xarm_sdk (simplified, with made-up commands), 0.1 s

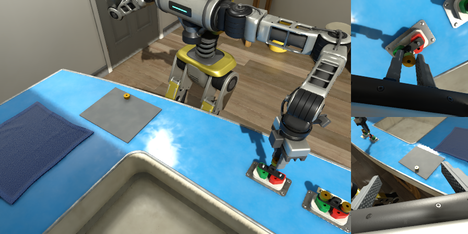R 250 -246 323, 46 77 -44, 86 -50 2, 110. L 306 575 94, 1 -1 -100, 66 75 0, 24. Base. Camera 784 671 688, -48 -51 -72, -71 70 -3
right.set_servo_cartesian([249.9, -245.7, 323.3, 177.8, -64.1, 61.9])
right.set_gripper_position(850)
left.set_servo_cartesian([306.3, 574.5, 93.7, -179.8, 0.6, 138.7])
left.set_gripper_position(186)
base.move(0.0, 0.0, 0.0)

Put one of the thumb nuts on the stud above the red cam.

right.set_servo_cartesian([250.0, -245.8, 323.1, 177.8, -64.1, 61.9])
left.set_servo_cartesian([302.8, 597.0, 77.7, -179.9, 0.1, 142.2])
left.set_gripper_position(0)
